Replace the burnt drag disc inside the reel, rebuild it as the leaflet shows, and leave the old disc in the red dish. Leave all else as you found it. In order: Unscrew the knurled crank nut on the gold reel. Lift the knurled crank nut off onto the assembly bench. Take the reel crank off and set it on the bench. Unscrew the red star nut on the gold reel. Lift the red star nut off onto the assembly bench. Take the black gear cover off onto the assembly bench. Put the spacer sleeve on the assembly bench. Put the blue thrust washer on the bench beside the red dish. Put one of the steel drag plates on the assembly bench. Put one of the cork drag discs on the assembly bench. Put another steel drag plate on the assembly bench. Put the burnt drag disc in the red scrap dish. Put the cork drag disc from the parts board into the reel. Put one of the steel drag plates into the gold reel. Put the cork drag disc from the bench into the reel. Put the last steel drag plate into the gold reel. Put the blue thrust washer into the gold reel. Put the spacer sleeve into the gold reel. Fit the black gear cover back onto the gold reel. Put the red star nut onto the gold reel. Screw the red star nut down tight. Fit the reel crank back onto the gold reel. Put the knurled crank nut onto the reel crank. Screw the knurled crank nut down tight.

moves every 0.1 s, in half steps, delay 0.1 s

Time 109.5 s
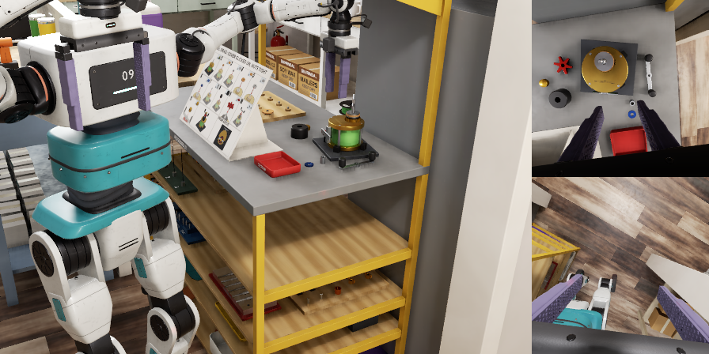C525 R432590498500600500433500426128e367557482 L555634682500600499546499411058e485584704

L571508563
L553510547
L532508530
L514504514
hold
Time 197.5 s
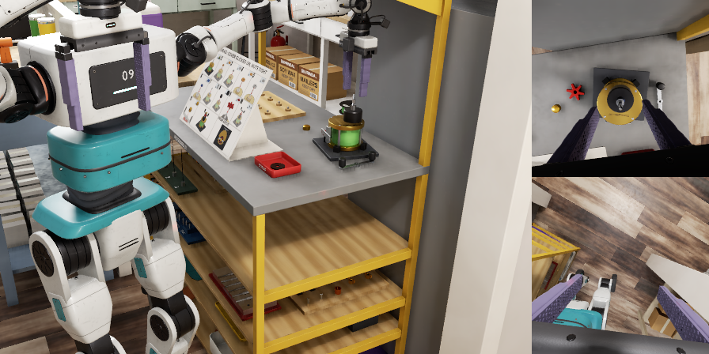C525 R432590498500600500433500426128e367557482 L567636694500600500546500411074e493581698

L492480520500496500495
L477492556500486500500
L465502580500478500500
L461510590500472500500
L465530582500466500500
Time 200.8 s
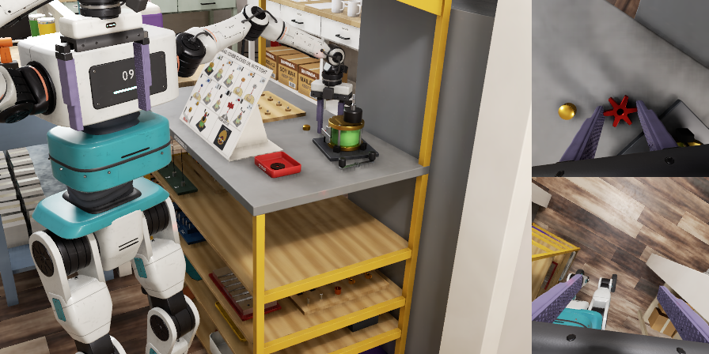C525 R432590498500600500433500426128e367557482 L553684726500600500592500460055e488587703

L500500500500500500490
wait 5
L500486500
L500470500
L498450500e484488510
L500436500500492500500
L504428494500452500500
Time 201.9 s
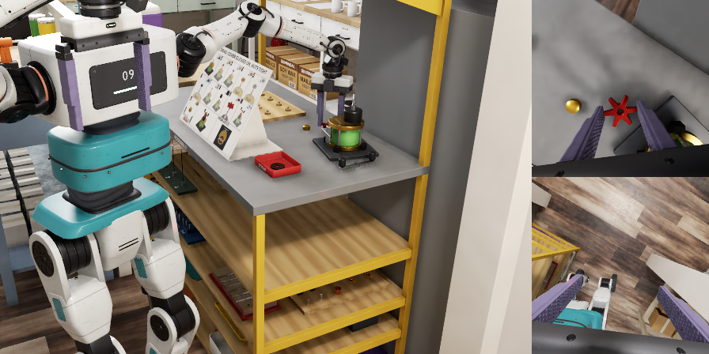C525 R432590498500600500433500426128e367557482 L553674726501600500593500463055e485584704

L504424488500412502500
L506424484500394500500
L506424482500392500500
L506424482498392500500e496478496
L508424484498390500500
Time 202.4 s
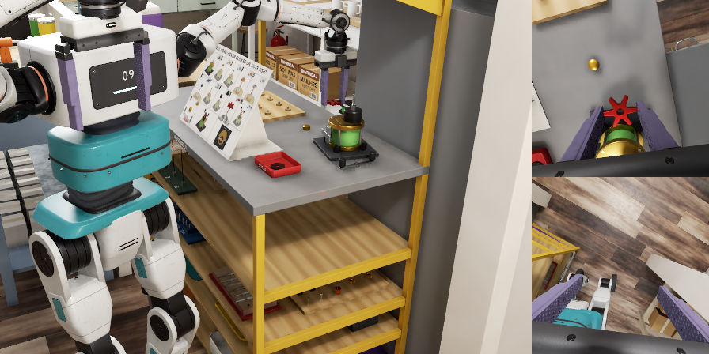C525 R432590498500600500433500426128e367557482 L555652722500600500584500555055e483576703

L508426482500390500500
L510430476500390500500
L516442460500390500500
L523458446500390500500
L527480436500392500500
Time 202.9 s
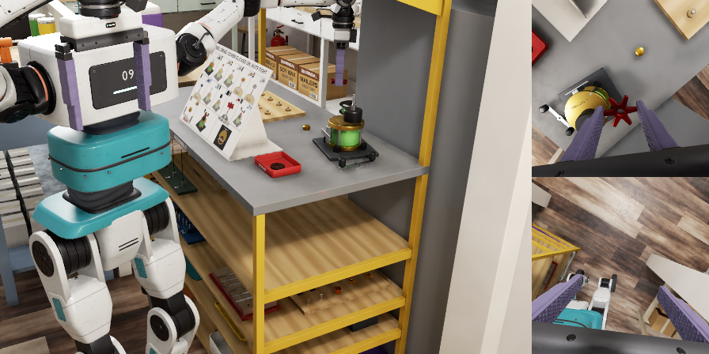C525 R432590498500600500433500426128e367557482 L558636714499600500504500600055e484570700

L531496430500392498500
L531504432500390498500
L527504438498390498500
L521504452498390500500
L512502468500398500500
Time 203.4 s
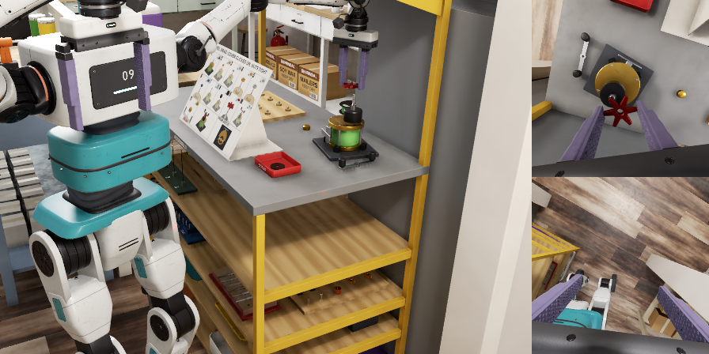C525 R432590498500600500433500426128e367557482 L566635695500600500410500543055e491564692

L506500486500438498500
L502500496498480498500
hold
hold
L500508500502500502500
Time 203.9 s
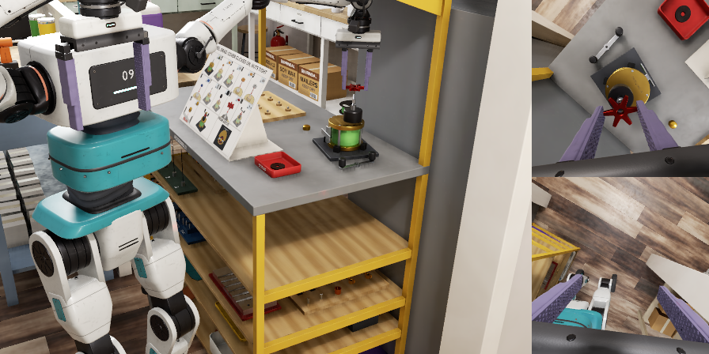C525 R432590498500600500433500426128e367557482 L567635693501600499401501517055e492563691

L500516500
L500520500500500500500
L500522500
L498520500
L500518500
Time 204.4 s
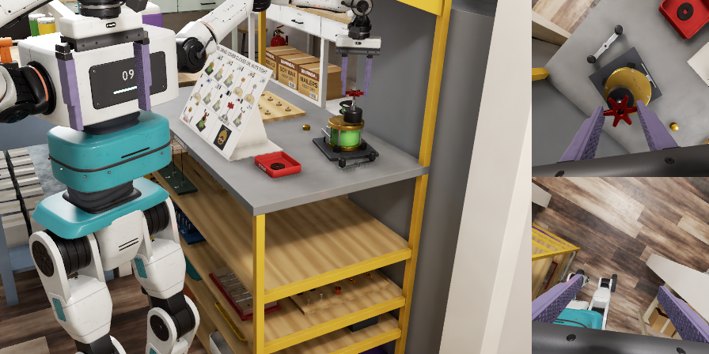C525 R432590498500600500433500426128e367557482 L567640693500600500401500517055e492564691

L500520500
L500522500
L500520500
L500516500500506500500
L500510500500542500500
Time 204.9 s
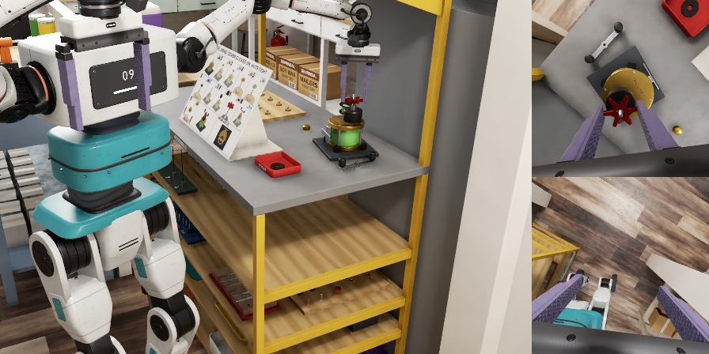C525 R432590498500600500433500426128e367557482 L567646693500600500402500517055e493566692

L500504500500582500500
L500504500500598500500
L500504500500600500500
L500504500500600500500
L500504500500602500500
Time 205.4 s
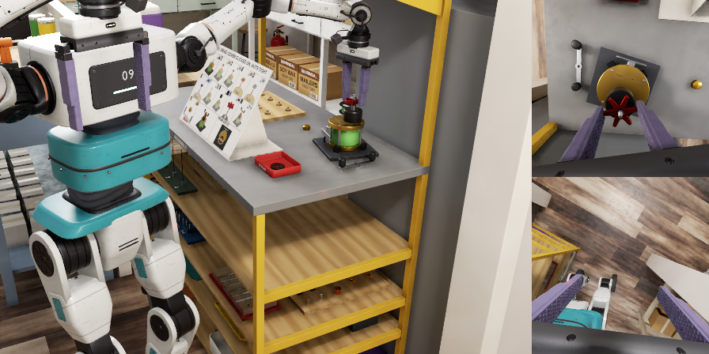C525 R432590498500600500433500426128e367557482 L567646693500600500451500587055e492570694

L500504500500602500500
L500504500500600500500
L500504500500600500500
L500504500500602500500
L500504500500602500500
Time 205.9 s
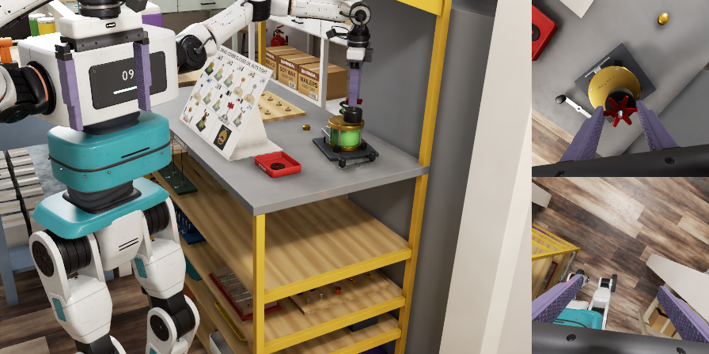C525 R432590498500600500433500426128e367557482 L567646693500600500535500594055e492573696

L500504500500602500500
L500504500500602502500
L500502500500600502500
L500502500500600500500
L500502500500600500500
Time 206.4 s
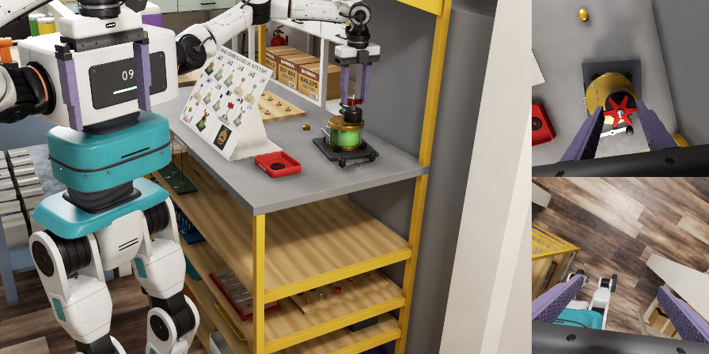C525 R432590498500600500433500426128e367557482 L567646693501600500599499514055e492576697

L500502500500600502500
L500502500500600500500
L500502500500600500500
L500502500500600502500
L500502500500600500500
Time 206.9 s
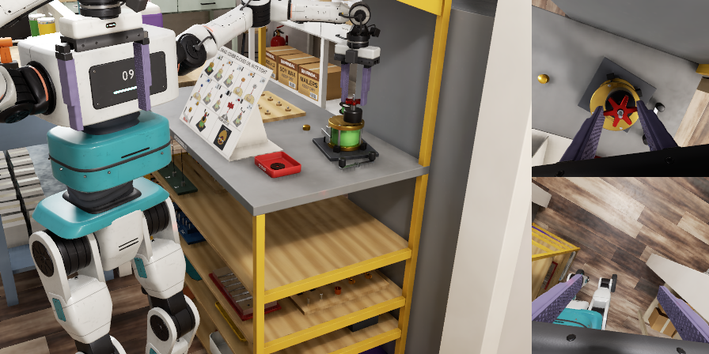C525 R432590498500600500433500426128e367557482 L567646693500600500568500427055e492578698

L500502500500592500500
L500498500500558500500
L500494500
hold
hold
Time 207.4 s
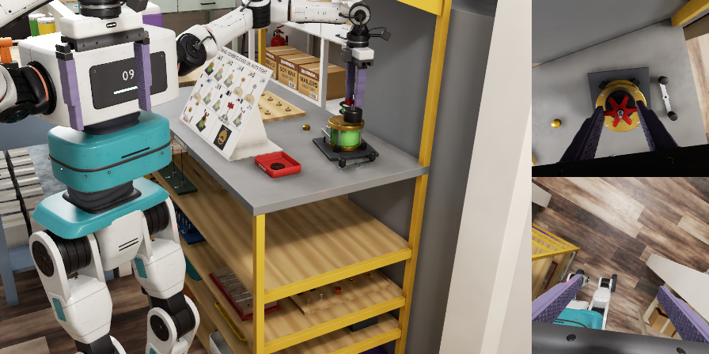C525 R432590498500600500433500426128e367557482 L567646693500600500529499404055e492579698

L500494500500500500514e504506500
Le504506500
hold
hold
L498502500502492502500
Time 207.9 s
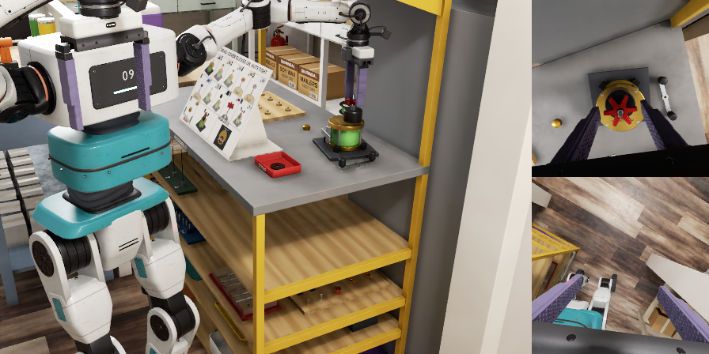C525 R432590498500600500433500426128e367557482 L567645693501600500529499404069e492579698

L500502500500456502500
L500502500500416500500
L498502500500398500500
L498500500500396500500
L500500500500396500500
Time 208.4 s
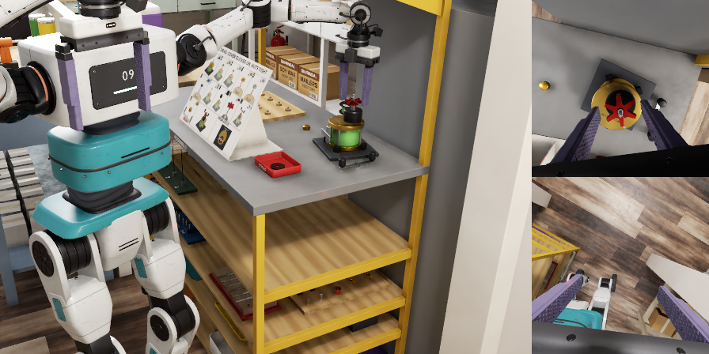C525 R432590498500600500433500426128e367557482 L567646693500600500581500441069e492578698

L502500500500396500500
L500500500500396500500
L500500500500396498500e498498502
L500500500500396498500
L500502500500396500500
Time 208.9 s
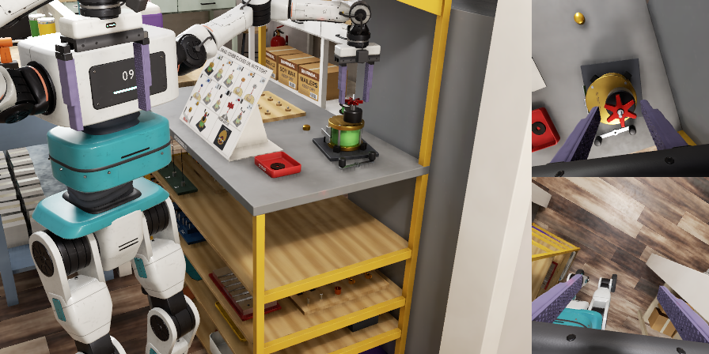C525 R432590498500600500433500426128e367557482 L567646693500600500593500537069e492576697

L500502500500396500500
L502500500500396500500
L500500500500396500500
L500500500500396500500
L500500500500396500500
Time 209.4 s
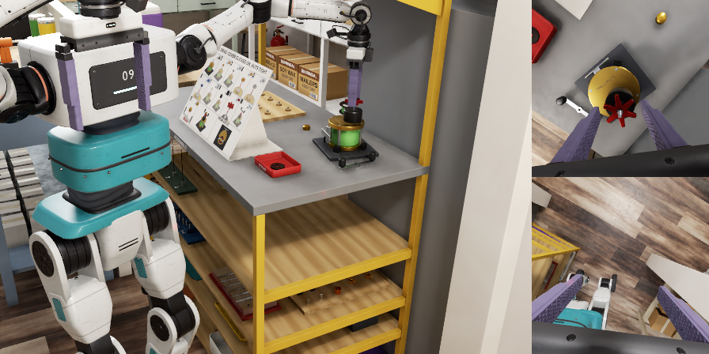C525 R432590498500600500433500426128e367557482 L567646693500600500509500600069e492573696

L500500500500396500500
L500500500500396500500
L500500500500398500500
L500500500500398500500
L500502500500396500500
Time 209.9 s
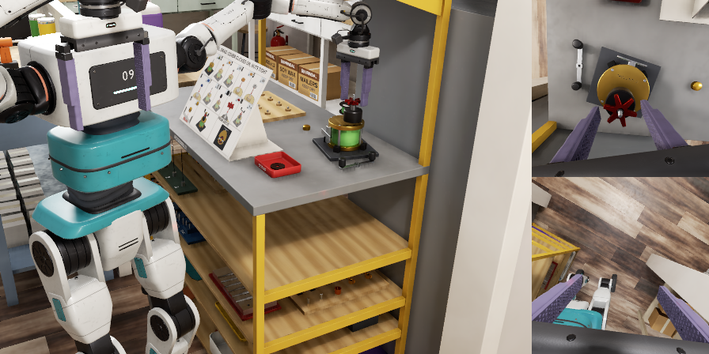C525 R432590498500600500433500426128e367557482 L567646693500600500427500569069e493570694

L500502500500396500500
L500500500502396500500
L500500500502396500500
L500500500500396500500
L500500500500396500500
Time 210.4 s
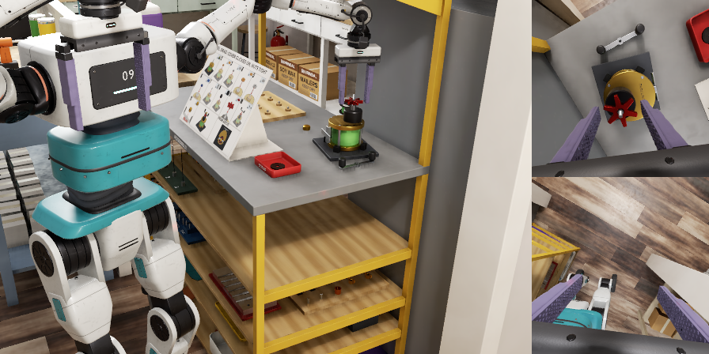C525 R432590498500600500433500426128e367557482 L567646693500600500406500465069e493564690

L500500500500404500500
L500500500500442500500
L500500500500480500500
hold
L500500500500500500460
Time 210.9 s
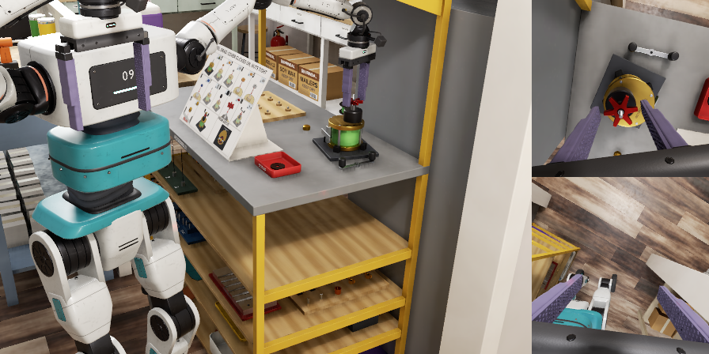C525 R432590498500600500433500426128e367557482 L567646694500600500432500426069e494562688

L500500500500502500460
L500500500500502500460
hold
L500500500500500500460
L500500500500500500490
L500500500500506498490
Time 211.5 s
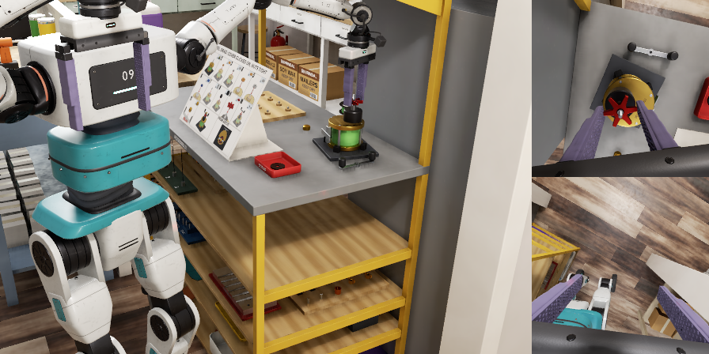C525 R432590498500600500433500426128e367557482 L567646693500600500432500427055e494562688

L500500500500544500490
L500500500500584500500
L502500500500602500500e494524520
L502500500500604500500
L502500500498604500500
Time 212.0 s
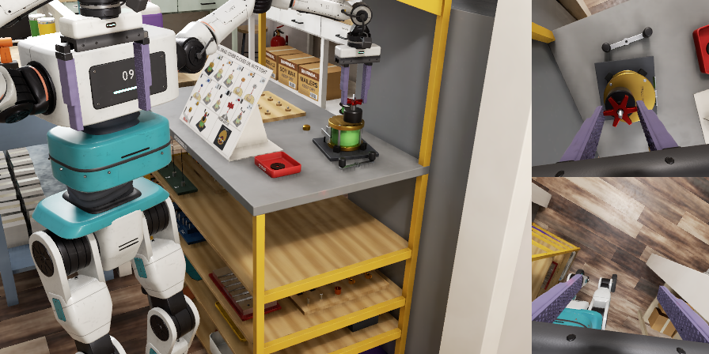C525 R432590498500600500433500426128e367557482 L567646693500600500402500482055e493565691

L502500500500604500500
L500500500500604500500
L500500500500604500500
L500500500500604500500
L500500500500604500500
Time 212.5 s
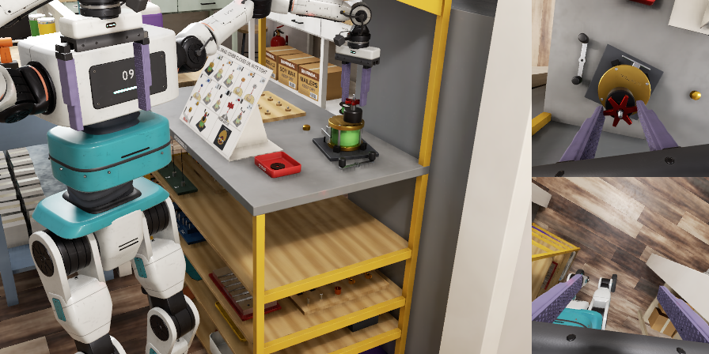C525 R432590498500600500433500426128e367557481 L567646693500600500440500580055e492570695

L500500500500604500500
L500500500500604500500
L500500500500604500500
L500500500500604500500
L500500500500604500500
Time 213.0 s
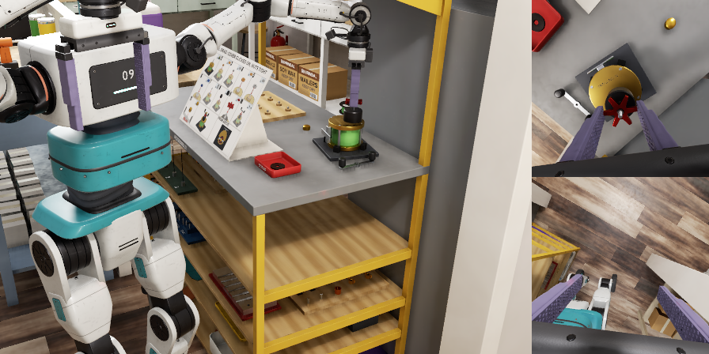C525 R432590498500600500433500426128e367557481 L567647693500600500526500597055e492573696

L500500500500604502500
L500500500500604502500
L500500500500604500500
L500500500500604500500
L500500500500604500500
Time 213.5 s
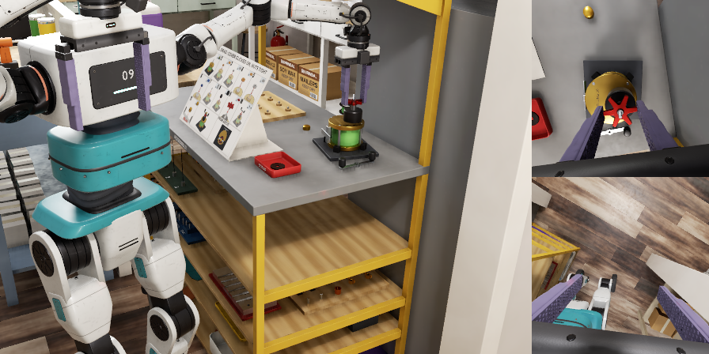C525 R432590498500600500433500426128e367557482 L567647693500600500598500520055e492576697

L500500500500604500500
L500500500500604500500
L500500500500604500500
L500500502500604500500
L500500502500604500500
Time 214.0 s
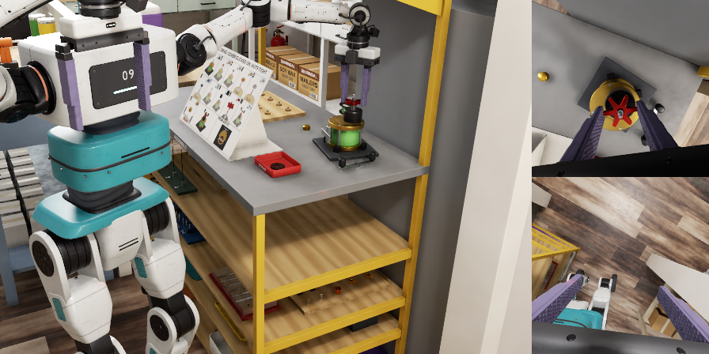C525 R432590498500600500433500426128e367557482 L567647693500600500576500435055e492578698

L500500502500598500514
L500500500500560500500
hold
L500500500500502500500
hold
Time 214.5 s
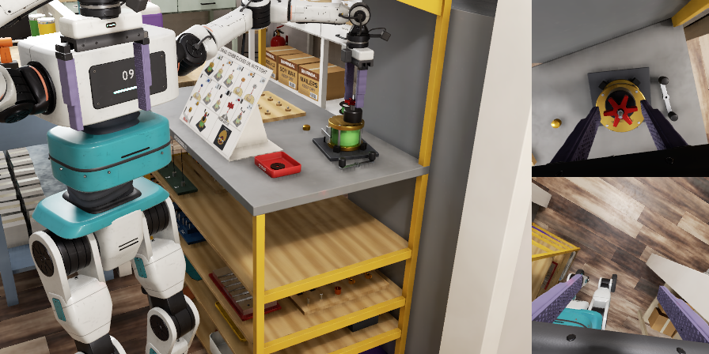C525 R432590498500600500433500426128e367557482 L567647693501600500529500404069e492579698

hold
L500500500500456502500e504506498
L500500500500410502500
L500500500500396500500
L500498500500396498500
L500500500500396500500
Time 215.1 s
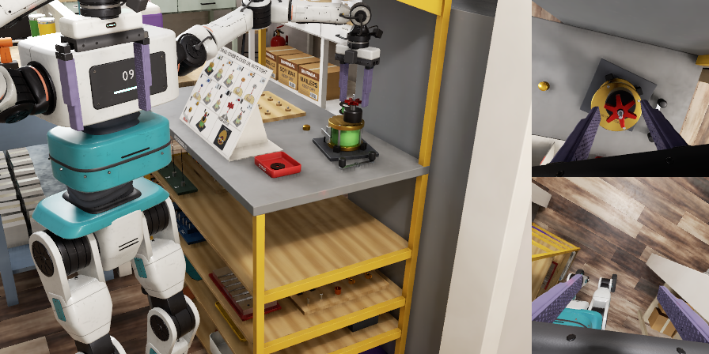C525 R432590498500600500433500426128e367557482 L567647693500600500586500449069e492578698

L500500498500396500500
L500502498500396500500
L500500500500396500500e498500500
L500498500500396500500
L502500500500396500500
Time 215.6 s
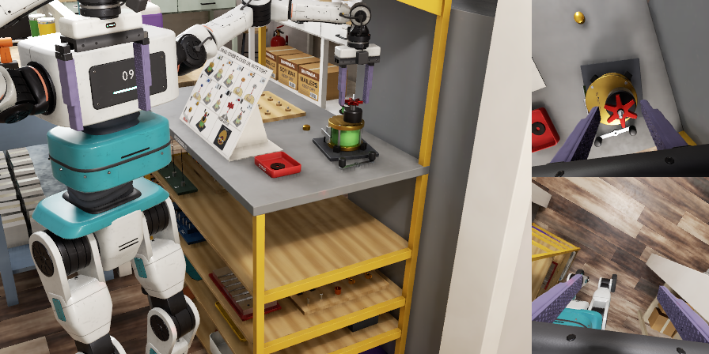C525 R432590498500600500433500426128e367557482 L567647693500600500593500537069e492577697

L502500500500396498500
L500500500500396498500
L498500500500396500500
L500500500500396500500
L502500500500396500500
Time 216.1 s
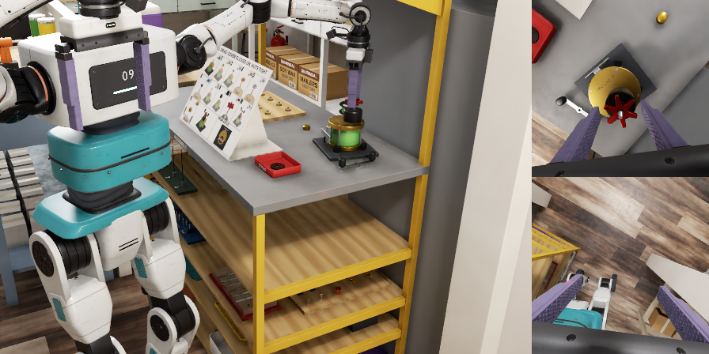C525 R432590498500600500433500426128e367557482 L567647693500600500508500600069e492573696

L502500500500396500500
L500500500500396500500
L500500500500398500500
L500500502500398500500
L500498502500396498500
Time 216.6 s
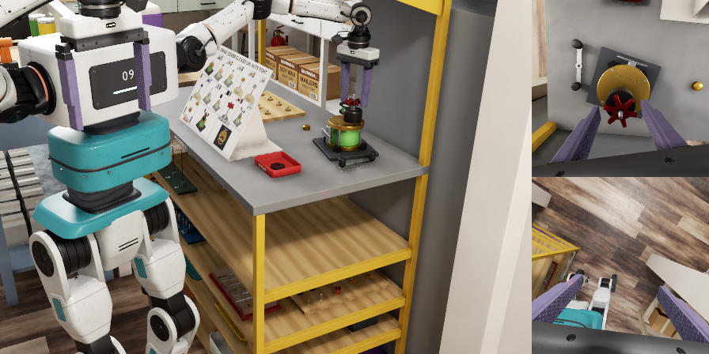C525 R432590498500600500433500426128e367557482 L567647693500600500421500561069e493570694

L500500500500396500500
L500500500500396500500
L500500500500396500500
L498500500500396500500e504488492
L498500500500396500500
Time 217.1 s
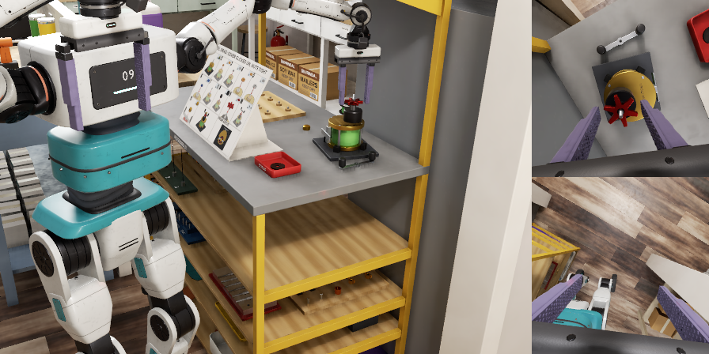C525 R432590498500600500433500426128e367557482 L567647694500600500403500475069e493566691

L500500500500404500500
L500498500500440500500
L500500500
hold
L500500500500500500460
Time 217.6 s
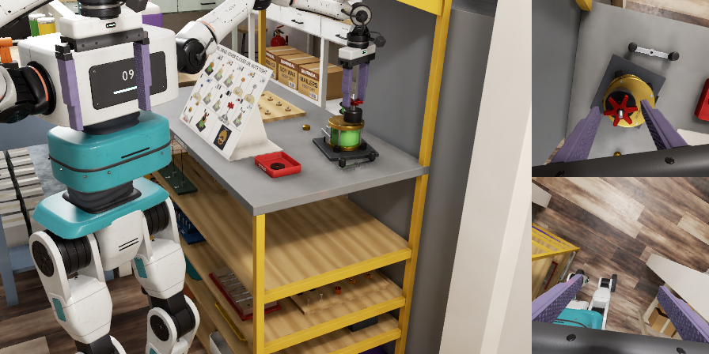C525 R432590498500600500433500426128e367557482 L567647693500600500432500427069e494563689

L500500500500500500460
L500500500500502500460
hold
L500500500500500500460
L500500500500500500490
L500500500500506500490
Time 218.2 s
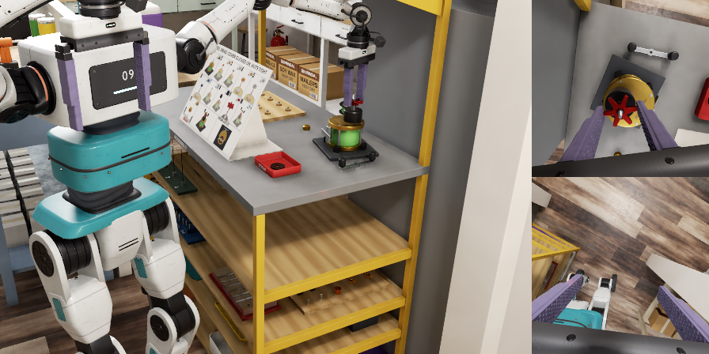C525 R432590498500600500433500426128e367557482 L567647693500600500432500427055e494563689

L500500500500544500490
L502500500500584500500
L502500500500602500500
L502500500500604500500
L502500500500604500500
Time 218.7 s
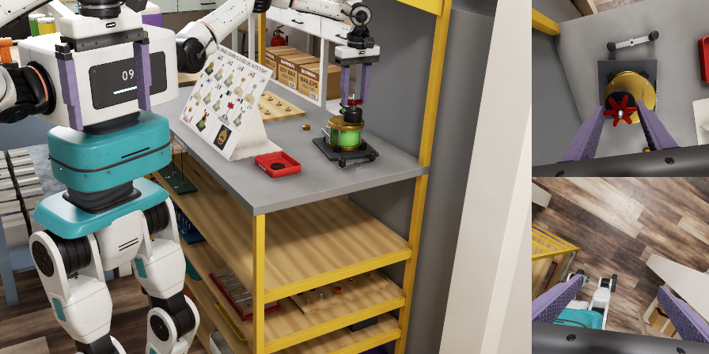C525 R432590498500600500433500426128e367557482 L567647693500600500404500472055e493565691

L500500500500604500500
L500500500500604500500
L500500500500604500500
L500500500500604500500
L500500500500604500500
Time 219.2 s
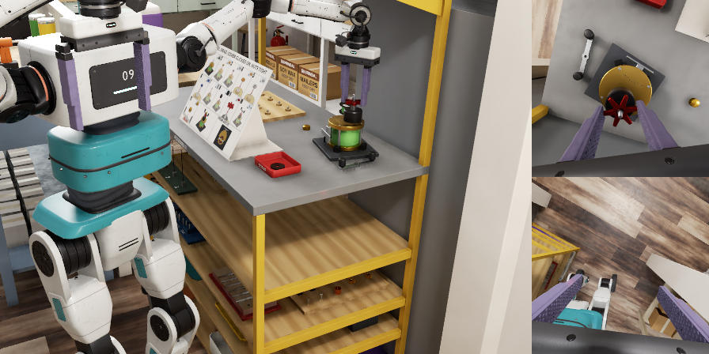C525 R432590498500600500433500426128e367557482 L567647693500600500432500574055e492571695

L500500500500604500500
L500500500500604500500
L500500500500604500500
L500500500500604500500
L500500500500604500500
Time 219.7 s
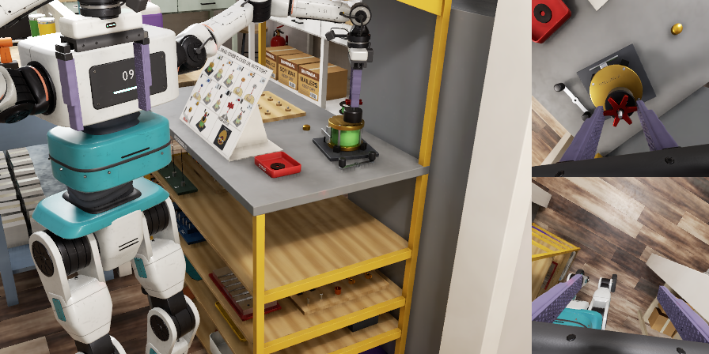C525 R432590498500600500433500426128e367557482 L567647693500600500526500597055e492574696

L500500500500604500500
L498500500500604500500
L498500500500604500500
L498500500500604500500
L500500500500604500500
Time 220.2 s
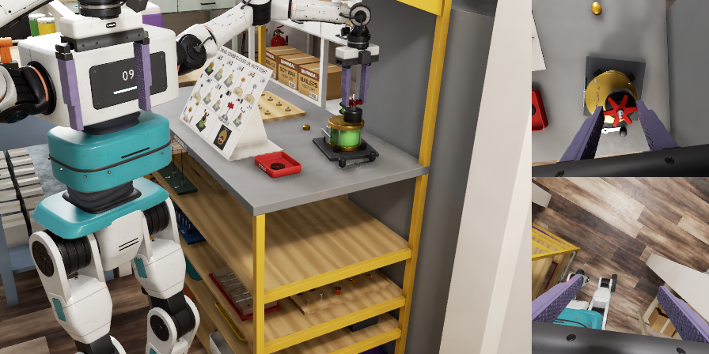C525 R432590498500600500433500426128e367557482 L567647693500600500592500539055e492576697

L500500500500604500500
L500500502500604500500
L500500502500604500500
L500500502500604500500
L500500502500604500500
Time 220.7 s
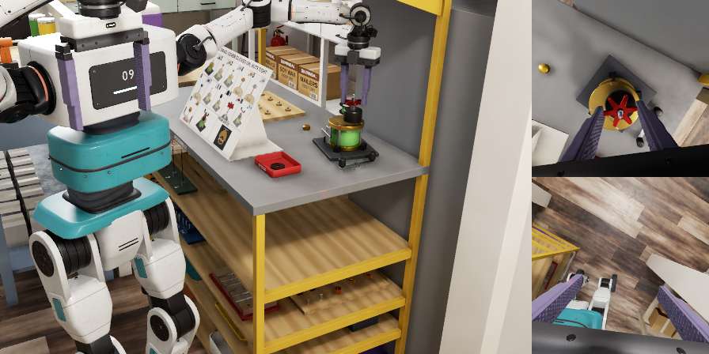C525 R432590497500600500433500426128e367557482 L567647693500600500582500443055e492578698

L500500502500596500514
L500500502500560500500
hold
L500500500
L500500498500500500500
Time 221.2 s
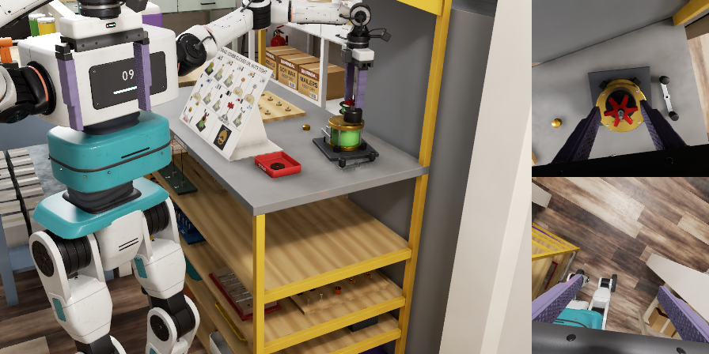C525 R432590498500600500433500426128e367557482 L567647694500600500529500404069e492579698

hold
hold
L500500500500454500500e496504502
L500500500500410498500
L500500498500398500500
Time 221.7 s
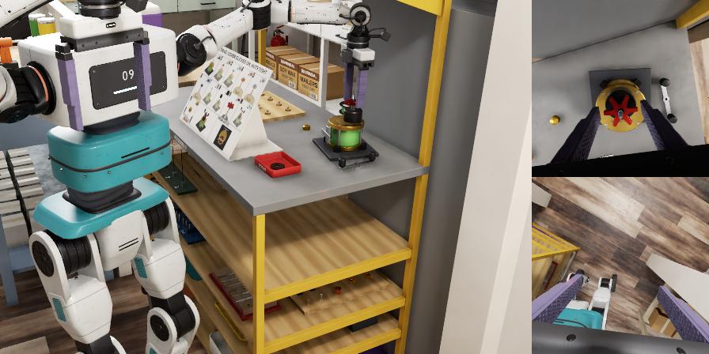C525 R432590498500600500433500426128e367557482 L567647693500600500551500414069e492579698

L500500500500396500500
L500502500500396500500
L500500500500396500500
L500500498500396498500
L500500500500396498500
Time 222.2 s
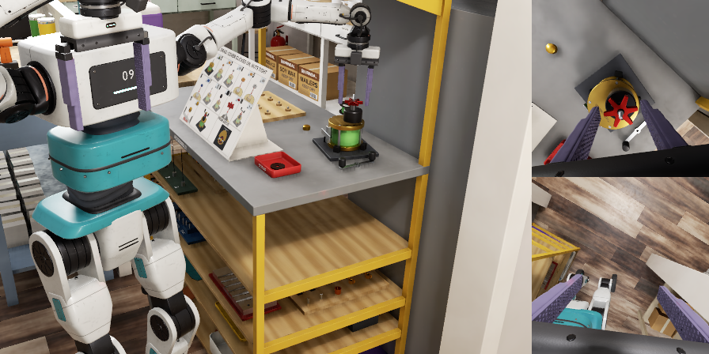C525 R432590498500600500433500426128e367557482 L567647693500600500600500497069e492577698

L500500500498396500500
L502498500498396500500
L502500500500396500500
L500500500500396500500e500496498
L500500500500396500500
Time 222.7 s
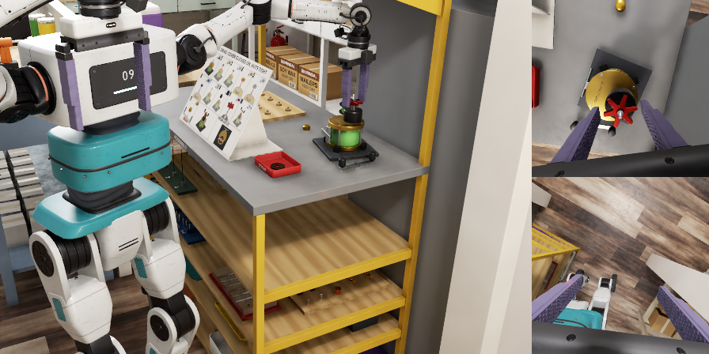C525 R432590498500600500433500426128e367557482 L567647693500600500564500577069e492575697

L500500500500396500500
L502500500502396500500
L500500500502396500500
L500500500500396500500
L500500500500396500500
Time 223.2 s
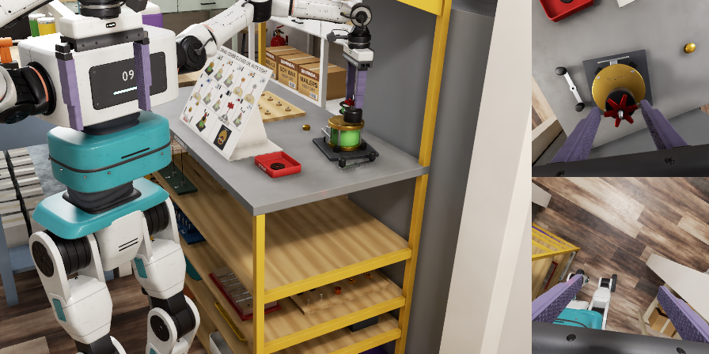C525 R432590498500600500433500426128e367557482 L567647693500600500459500591069e493572695

L500500502500396498500
L500500500500396498500
L500498500500396500500
L500500500500396500500e504492494
L500500500500396500500
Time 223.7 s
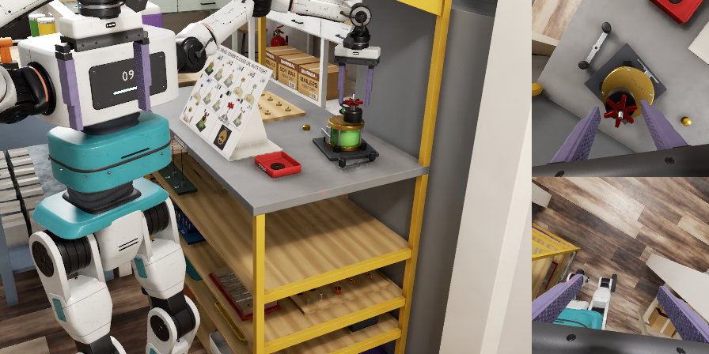C525 R432590498500600500433500426128e367557482 L567647693500600500401500514069e493568693

L500500500500398500500
L500500502500398500500
L498500500500404500500
L500500500500440500500
L500500500500480500500
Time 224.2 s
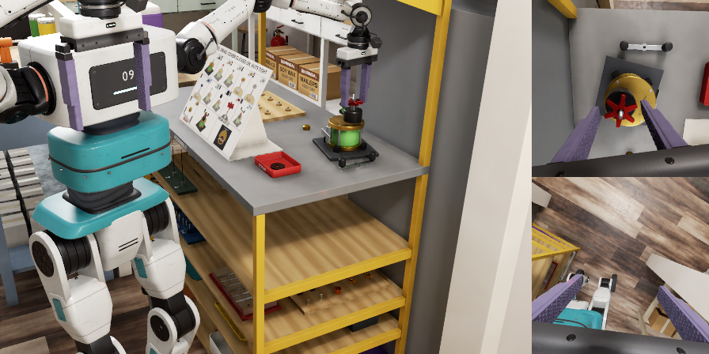C525 R432590498500600500433500426128e367557482 L567647693500600500426500433069e493564690

hold
L500500500500500500460
L500500500500500500460
L500500500500502500460
hold
hold
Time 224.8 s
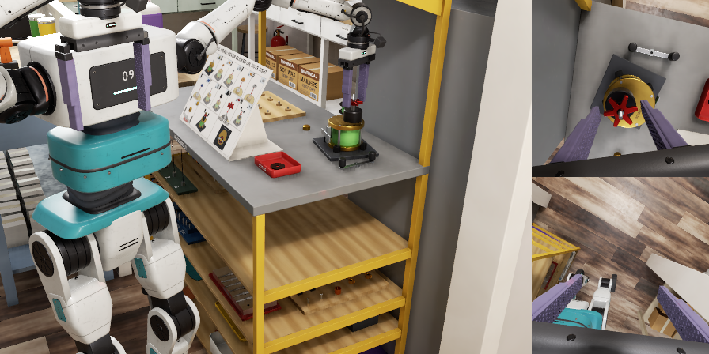C525 R432590498500600500433500426128e367557482 L567647693500600500432500427069e494564690

L500500500500500500460
L500500500500506500490
L500500500500542500490
L500500500500582500490
L500500500500600500500
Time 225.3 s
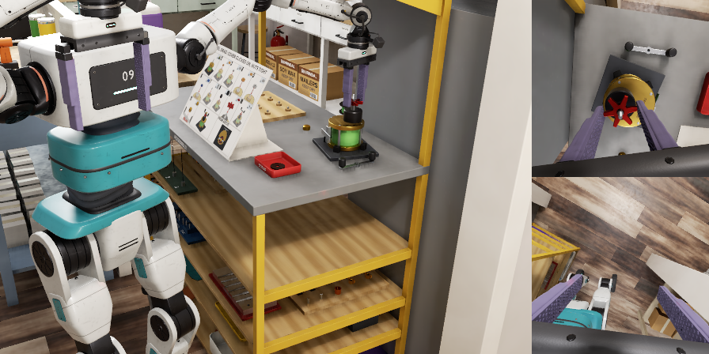C525 R432590497500600500433500426128e367557482 L567647693500600500422500437055e493564690

L502500500500602500500
L502500500500602500500
L502500500500602500500
L502500500500602500500
L500500500500602500500
